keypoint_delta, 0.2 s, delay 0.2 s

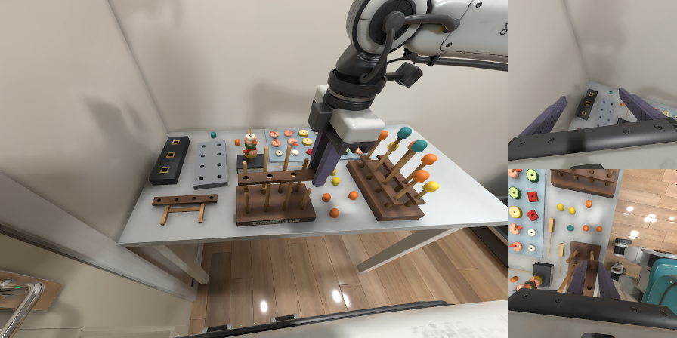R 138 281 244, 0 100 0, 8 0 -100, 25. L -216 -24 441, -30 82 49, 85 0 52, 128. Camera 459, 0 74 68, 100 0 0

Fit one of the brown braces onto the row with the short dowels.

R502506499498499476493499527 L500500500
